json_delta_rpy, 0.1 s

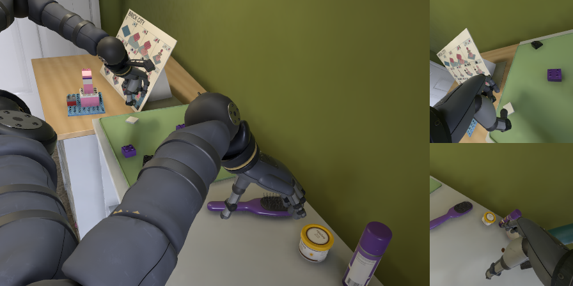R 370 -450 1051, 0 0 -100, 88 -48 0, 96, tips 15 -12 123, 21 106 124, 4 106 125, -13 107 122, -28 104 102. L 548 171 935, 0 0 -100, -90 -44 0, 26, tips 16 -19 106, 16 -75 107, 6 -43 74, -10 -40 66, -21 -39 59. Base. Camera -37 -701 1492, 62 56 -56, 71 -70 9

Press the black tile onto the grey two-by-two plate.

{"left": {"position": {"x": 4.9, "y": -23.1, "z": -1.0}, "rotation": {"roll": -0.2, "pitch": 0.0, "yaw": -2.5}}}
